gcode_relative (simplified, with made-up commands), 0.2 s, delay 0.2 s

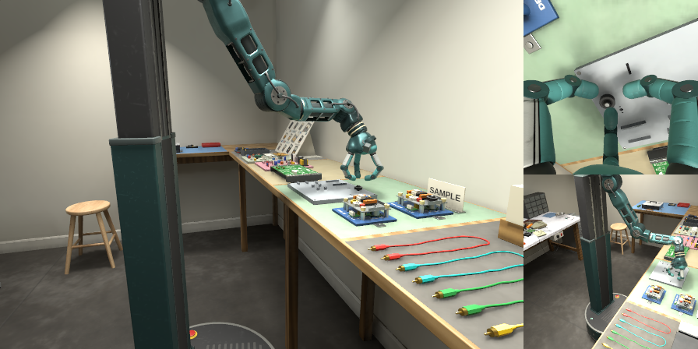R 538 104 47, -1 -1 -100, -76 65 0, 33, tips 0 -25 136, 22 13 136, -22 12 137. Base. Camera 154 -867 277, 5 98 -20, 100 -6 -2

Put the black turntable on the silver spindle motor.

G91 G1 X2.3 Y5.7 Z-6.5 A0.3 B-0.4 C0.6 S33.8
